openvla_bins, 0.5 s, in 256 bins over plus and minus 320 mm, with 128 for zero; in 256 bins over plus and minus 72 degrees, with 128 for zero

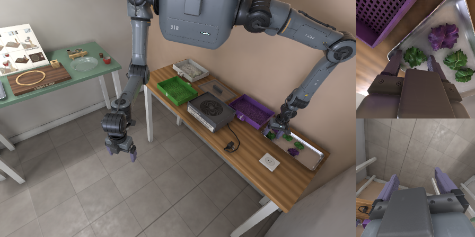R -241 159 813, -7 68 73, -95 -26 15, 94. L 576 101 1148, -7 68 73, 98 19 -8, 67. Base. Camera 876, 7 -68 -73

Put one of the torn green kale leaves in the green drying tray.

128 128 128 128 128 128 255 128 128 128 128 128 128 166 128 128 128
